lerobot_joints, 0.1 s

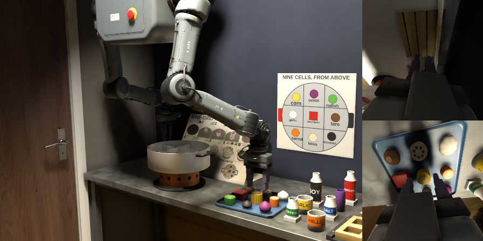R joints -26 -1 28 91 -27 -65 -4, 201 -390 68, 0 0 -100, 4 -100 0, 54. L joints 2 2 7 80 -11 -82 81, 432 292 135, 0 0 -100, 98 -21 0, 17. Torso joints 770. Base. Camera -1078 -1147 540, 74 66 -15, 66 -75 -3
{"right_j1.pos": -25.6, "right_j2.pos": -1.1, "right_j3.pos": 28.2, "right_j4.pos": 90.7, "right_j5.pos": -26.9, "right_j6.pos": -65.1, "right_j7.pos": -4.0, "right_grip.pos": 57, "left_j1.pos": 1.9, "left_j2.pos": 1.7, "left_j3.pos": 7.2, "left_j4.pos": 79.7, "left_j5.pos": -10.6, "left_j6.pos": -81.9, "left_j7.pos": 81.0, "left_grip.pos": 19, "t1.pos": 770.0, "forward.pos": 0.0, "left.pos": 0.0, "turn_left.pos": 0.0}

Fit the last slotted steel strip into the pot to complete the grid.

{"right_j1.pos": -25.5, "right_j2.pos": -1.1, "right_j3.pos": 28.3, "right_j4.pos": 90.7, "right_j5.pos": -27.0, "right_j6.pos": -65.1, "right_j7.pos": -4.0, "right_grip.pos": 57, "left_j1.pos": 9.2, "left_j2.pos": 2.7, "left_j3.pos": 8.3, "left_j4.pos": 67.7, "left_j5.pos": -6.4, "left_j6.pos": -77.4, "left_j7.pos": 83.8, "left_grip.pos": 19, "t1.pos": 770.0, "forward.pos": 0.0, "left.pos": 0.0, "turn_left.pos": 0.0}
